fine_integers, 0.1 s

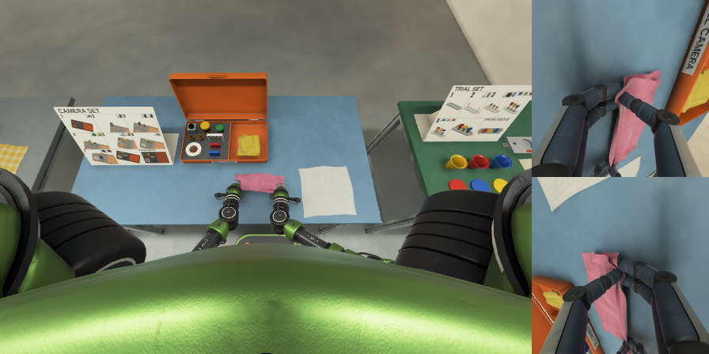R 367 -65 28, 45 -3 -89, -89 6 -45, 0, tips 0 -5 143, 12 6 145, -12 7 145. L 380 128 28, 45 -4 -89, 89 -2 45, 0, tips 0 6 142, 12 -7 144, -12 -7 144. Base. Head 0 69. Camera 87 0 953, 36 0 -93, 0 -100 0
36705,-6456,2783,-18969,20365,-4811,0,0,-532,14283,1152,648,14530,-1151,683,14502,38036,12793,2774,19832,19182,4310,0,0,594,14196,1151,-696,14435,-1151,-712,14450,0,0,0,4,11986

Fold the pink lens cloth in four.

36128,-6392,2481,-19376,20777,-4240,0,0,-581,14283,1151,648,14479,-1151,633,14452,37455,12797,2462,20265,19598,3773,31,0,794,14246,1152,-746,14435,-1152,-811,14450,-1,-7,-3,1,11968
